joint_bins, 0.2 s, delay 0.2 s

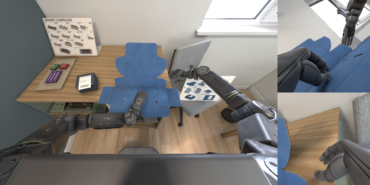R joints 49 49 -55 70 112 -44 21, 614 -234 855, -9 85 -53, 97 -4 -24, 23, tips 13 20 105, 17 56 105, 4 56 105, -10 56 102, -23 61 92. L joints 39 28 -91 109 -53 -60 98, 468 -48 817, 70 -33 -64, -58 27 -77, 3, tips 13 -33 103, 18 -48 106, 4 -48 105, -10 -49 102, -23 -51 92. Torso joints 679. Base. Head 0 54. Camera 124 -2 1339, 58 0 -81, 0 -100 0

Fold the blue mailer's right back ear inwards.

127 120 129 121 122 129 99 29 128 128 128 128 126 128 128 126 128 128 125 128 128 125 128 128 128 128 128 128 128 128 116 128 128 128 128 128 128 128 128 128 128 128 128 128 128 128 128 128 128 128 128 128
